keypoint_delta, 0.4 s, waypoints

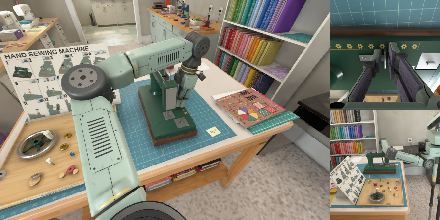R 65 398 481, -17 98 -5, 31 0 -95, 14. Base. Head -17 43. Camera 481, 0 68 73, 100 0 0

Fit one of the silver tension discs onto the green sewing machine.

R506476489496499506496501506 B500500500
